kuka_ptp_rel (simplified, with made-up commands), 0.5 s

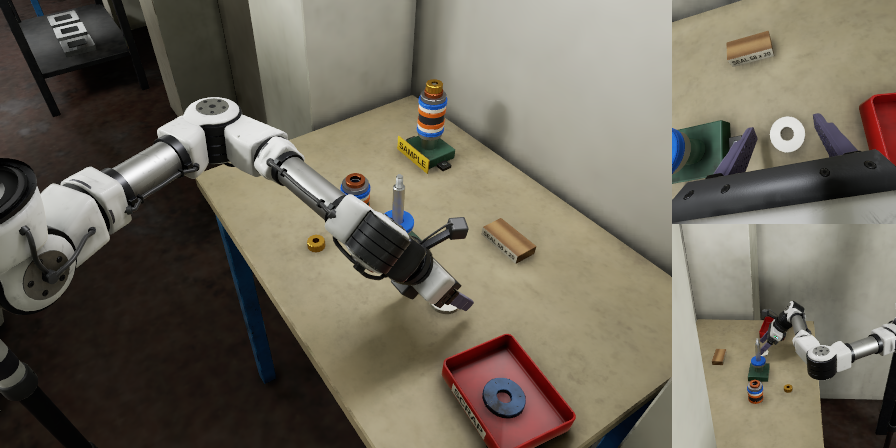R joints -27 86 94 115 -47 -84 96, 760 -240 43, 61 -7 -79, -11 -99 0, 79. Torso joints 628. Base. Camera 307 -588 716, 41 59 -69, 80 -60 -4

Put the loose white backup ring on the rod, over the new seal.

PTP_REL {A1 0.11, A2 -1.76, A3 2.38, A4 -0.64, A5 2.68, A6 1.27, A7 -0.75}
GRIP(71.8)
